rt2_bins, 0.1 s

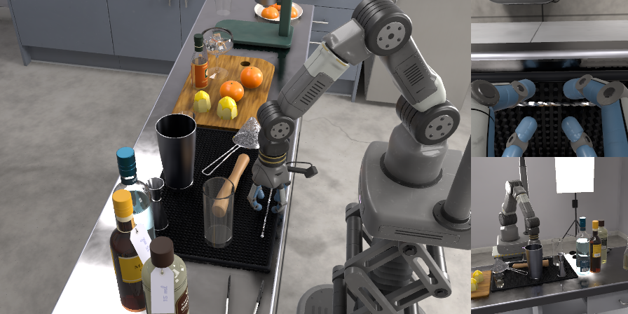R 344 141 22, 1 0 -100, 72 69 1, 38, tips 0 -26 123, 25 0 123, 0 26 123, -26 0 123. Camera 287 1044 915, 11 -75 -65, -99 -17 2

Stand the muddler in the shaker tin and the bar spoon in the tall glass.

0 128 128 128 128 128 128 195 128 130 128 126 128 128 128 126 128 130 128 128
